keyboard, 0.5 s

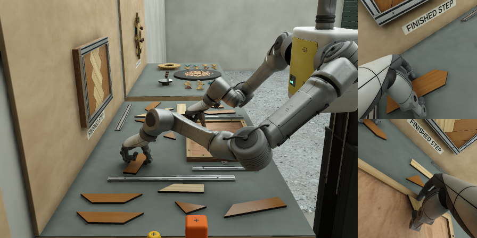R 62 550 1445, 1 99 11, -99 -1 16, 16, tips 16 28 122, 18 71 124, 7 48 68, -11 47 60. L -169 573 1175, 4 98 20, 98 0 -21, 33, tips 14 -17 124, 16 -85 125, 7 -47 80, -11 -43 71. Base. Camera 579, -1 32 95, 100 2 0

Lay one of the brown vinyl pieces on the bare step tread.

R> x15 L> r3
